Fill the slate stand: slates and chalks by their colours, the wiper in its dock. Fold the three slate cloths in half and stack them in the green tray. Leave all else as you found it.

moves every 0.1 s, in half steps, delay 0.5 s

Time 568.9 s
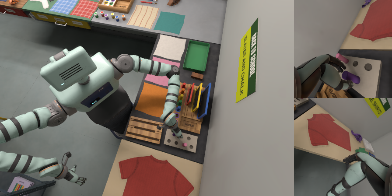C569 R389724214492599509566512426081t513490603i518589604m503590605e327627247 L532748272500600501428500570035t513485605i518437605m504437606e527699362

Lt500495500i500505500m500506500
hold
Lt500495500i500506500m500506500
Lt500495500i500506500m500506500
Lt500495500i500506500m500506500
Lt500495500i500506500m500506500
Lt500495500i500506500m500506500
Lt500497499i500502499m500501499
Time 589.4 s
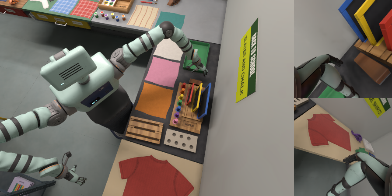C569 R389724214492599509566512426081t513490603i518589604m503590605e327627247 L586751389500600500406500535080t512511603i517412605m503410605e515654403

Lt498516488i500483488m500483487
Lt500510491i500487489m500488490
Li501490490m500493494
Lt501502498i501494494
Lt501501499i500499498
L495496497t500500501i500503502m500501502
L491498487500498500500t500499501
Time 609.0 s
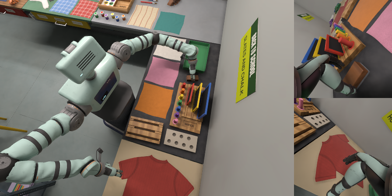C569 R438724221489599506588512453081t513490603i518589604m503590605e369627231 L573753385528596499503500600062t513498605i518423606m503423605e498703437

L498496501
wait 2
L496506501m500501500
L496516501t500498500i500501500
L497522500t500492500i500505500m500503500
L497524500t499500500i500500499m500501500
L497522500t500496500i500503500m500503500
L497516500t500502500i500499500m500501500
L498506501m501500500
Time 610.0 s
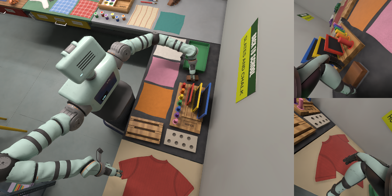C569 R438724221489599506587512453081t513490603i518589604m503590605e369627231 L573754385528596499502500600062t513498605i518423606m503423605e498705437

L498500501m500499500
hold
hold
Lt500497500i500505500m500505500
hold
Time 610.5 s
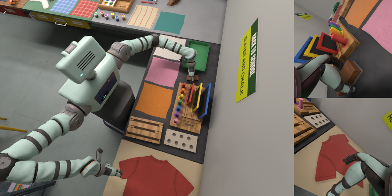C569 R438724221489599506587512453081t513490603i518589604m503590605e369627231 L573760385528596499502500600056t513494605i518426605m503426605e497708435

Lt500497500i500505500m500505500
Lt500497500i500505500m500505500
Lt500497500i500505500m500505500
Lt500497500i500505500m500505500
Lt500497500i500505500m500505500
Lt500496500i500505500m500505500
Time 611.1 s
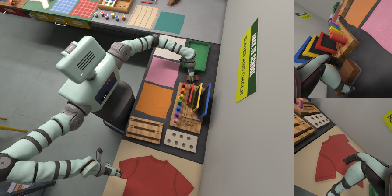C569 R438724221489599506587512453081t513490603i518589604m503590605e369627231 L573761385528596499502500600050t513493605i518430605m504430605e497708435

Lt500496500i500505500m500505500
Lt500499500i500501500m500501500
Lt501490499i500506499m500503499
Lt501480496i500511497m500505498
Lt502474494i500515496m500508497
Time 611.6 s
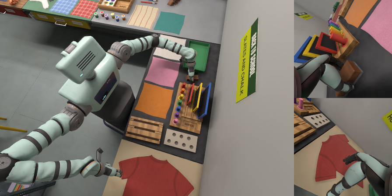C569 R438724221489599506587512453081t513490603i518589604m503590605e369627231 L573761385528596499502500600040t513490605i518437605m504437605e497708435

hold
Lt502474494i499517496m500510498
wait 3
L497488500
L497478500
L499474498
L499472498
L497470500501500502500
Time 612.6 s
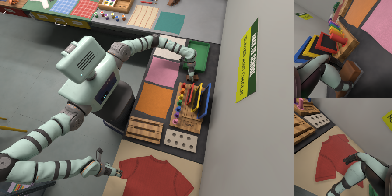C569 R438724221489599506587512453081t513490603i518589604m503590605e369627231 L573761385528596499502500600036t513487605i517439605m503438606e497708435

L498472501
L498474501
L497478500
L497486500
hold
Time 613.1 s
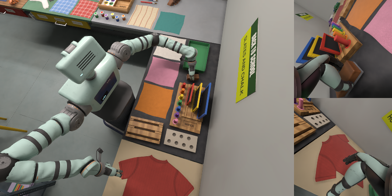C569 R438724221489599506587512453081t513490603i518589604m503590605e369627231 L573755385528596499502500600036t513487605i517439605m503438606e498704436

Lt501474494m500510497
hold
L497494500
L497484500
L498472501
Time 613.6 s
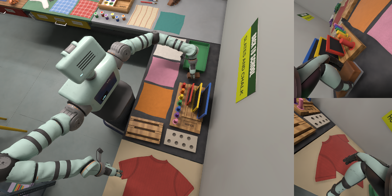C569 R438724221489599506587512453081t513490603i518589604m503590605e369627231 L573751385527596500502500600036t513488605i517439605m503438606e498702437

L497456500
L499442498499502498500
L498430501
L497422500500502500500
L497420500500504500500
L497420500
L497420500500502500500
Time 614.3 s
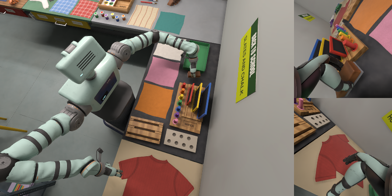C569 R438724221489599506587512453081t513490603i518589604m503590605e369627231 L573744385527596500503499600036t513488605i517439605m503438606e499698439

L496420495500504500500t500474494
L493428480500504500500
L492438460500504500500
L489460438499506498500
L486482425499506498500
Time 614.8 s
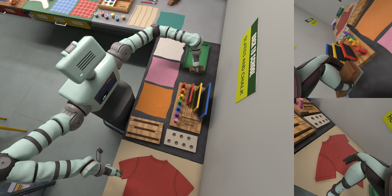C569 R438724221489599506587512453081t513490603i518589604m503590605e369627231 L573723385528596499505500600036t513488605i517439605m503438606e500687440

L487492419500504500500
L485494418498506501500
L485496418497506500500
L482496418499506498500
L484496419500506500500
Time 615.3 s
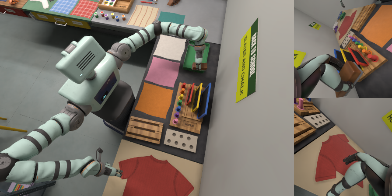C569 R438724221489599506587512453081t513490603i518589604m503590605e369627231 L571709374528596498510499600036t512487605i517439605m503438606e505683435

L485496418500504500500
L485496418499504498500
L485496421499506498500
L485496421499506498500
L484496419499506498500
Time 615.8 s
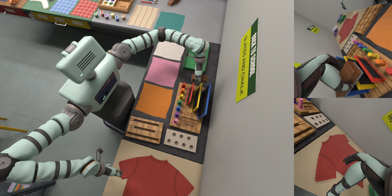C569 R438724221489599506587512453081t513490603i518589604m503590605e369627231 L568708352528596497515499599036t512487605i517439605m503438606e513686423

L484498419498504501500
L485498421498504501500
L487496419499506498500
L487496419499506498500t503474493m501510496
L485496421499504498500
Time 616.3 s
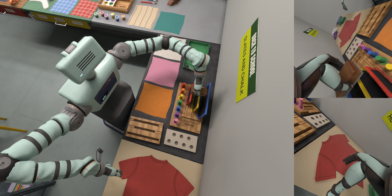C569 R438724221489599506587512453081t513490603i518589604m503590605e369627231 L564708328528596495520499598036t512487605i517439605m503438606e520688407

L484498422499504498500
L487512429499506498500
L489530441
L491546465
L498558488
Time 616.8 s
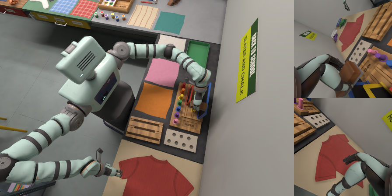C569 R438724221489599506587512453081t513490603i518589604m503590605e369627231 L561708305527596494524500597036t512488605i517439605m503438605e523687388

L500562500
L498564504
L498564504500500500500
L500562503
L500560503
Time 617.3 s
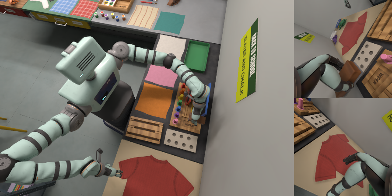C569 R438725221489599506588512453081t513490603i518589604m503590605e369627231 L558717289527596493527500596036t513488604i517439605m504438605e521692376

L498558504
L497550503
L497538503
L498532504
L500528503
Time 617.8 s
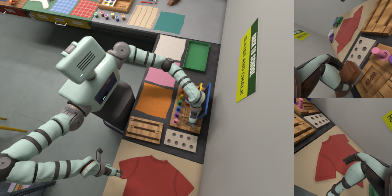C569 R438724221489599506587512453081t513490603i518589604m503590605e369627231 L558735289527596493527500596036t513488604i517439605m504438605e518702376

L498526501
L498520501
L500508503
hold
L497496503
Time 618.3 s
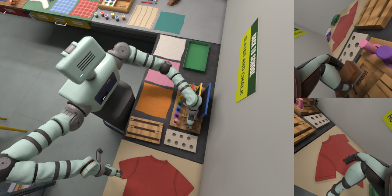C569 R438724221489599506588512453081t513490603i518589604m503590605e369627231 L558748290527596493527500596036t513488604i517439605m504438605e516707375

hold
hold
L498500501
L498506501500502500500
L497508503
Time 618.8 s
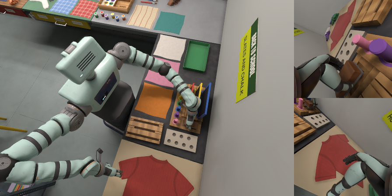C569 R438724221489599506588512453081t513490603i518589604m503590605e369627231 L559752290527596493527500596036t513488604i517439605m504438605e515709375

L496506501
L496506501
L497506503
L500506503
L500508503
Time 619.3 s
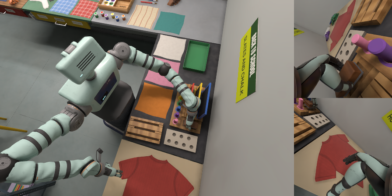C569 R438724221489599506588512453081t513490603i518589604m503590605e369627231 L558754289527596493528500596036t513488604i517439605m504438605e515709375

L497508503
L497506503
L498506501
L498506501
hold
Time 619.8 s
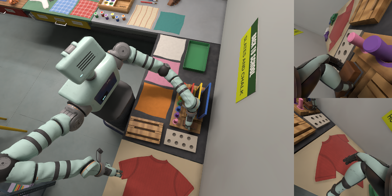C569 R438724221489599506588512453081t513490603i518589604m503590605e369627231 L558756289527596493528500596036t513488604i517439605m504438605e514711374

hold
hold
Lt501487498i500509498m500505499
Lt500499500i500501500m500501500
Lt500501500i500499500m500499500
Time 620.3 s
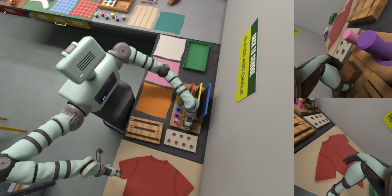C569 R438724221489599506588512453081t513490603i518589604m503590605e369627231 L558759289527596492528500596036t513488604i517439605m504439605e513712374

Lt500501500i500498500m500498500
Lt500501500i500498500m500498500
L500498503t500502500i500497500m500497500
Lt500507500i500491500m500492500
Lt500504500i500492500
Lt500502500
Lt500499500
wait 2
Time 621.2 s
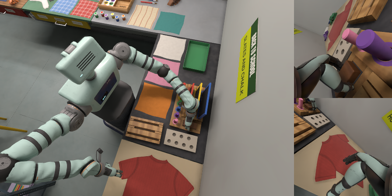C569 R438724221489599506588512453081t513490603i518589604m503590605e369627231 L558759289527596493528500596043t512491604i517435605m503435605e513712373

hold
hold
L498496504t500499500
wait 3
L498486501
L498474501
L500460503
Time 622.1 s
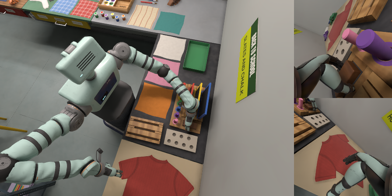C569 R438724221489599506588512453081t513490603i518589604m503590605e369627231 L558759290527596493528500596052t512494604i517428605m503429605e513712374

L500450503
L498444501
L498442501
L495442504
L490444503498496501500
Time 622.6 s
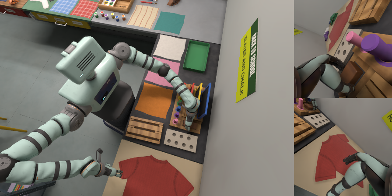C569 R438724221489599506588512453081t513490603i518589604m503590605e369627231 L558754289527596493528500596052t512493604i517428605m503429605e515710375

L472450508497486505500t501495500i500503500m500502500e511480525
L454462513497478508500t500498500i500502500
L443474517496474511500t500495500i500503500
L442484518496472511500t501490499i500507499m500504499
L448490516496470511500t500498500i500501500m500501500
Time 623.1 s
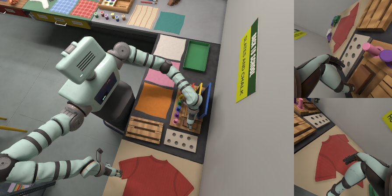C569 R438724221489599506588512453081t513490603i518589604m503590605e369627231 L557739290527596493527500596052t512493604i517428605m503429605e518704377

L455492515496468511500t500501500i501500500
L460494515498466510500t500505500i500498500
L465498514497468508500t500502500m500501500
L469498513497468508500t500501500m500501500
L470498515498466507500
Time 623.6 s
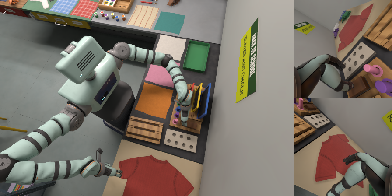C569 R438724221489599506588512453081t513490603i518589604m503590605e369627231 L543733293520598495501505600039t513485604i517434605m503432605e519703388

L473498515498466507500
L478498514498468507500t500499500i500501500
L479500513500468506500
L479500513500468506500
L478500514498468507500m500501500
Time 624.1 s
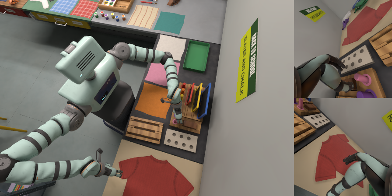C569 R438724221489599506587512453081t513490603i518589604m503590605e369627231 L534733297514599498469507595044t513489604i517432605m503432605e518704393

L478500514500466506500m500500501
L479500513500466506500m500501500
L479500513500468506500
L479500513500468506500t500499500i500501500
L482500513500470506500
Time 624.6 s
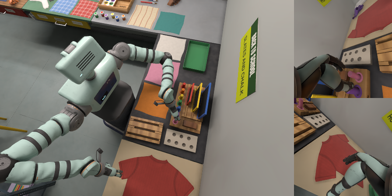C569 R438724221489599506588512453081t513490603i518589604m503590605e369627231 L528733300508600499441505581043t513488604i517433605m503433605e517706392

L483500511500474506500
L487498509500480506500
L490498506500486503500m500501500
L492498506500490500500
hold
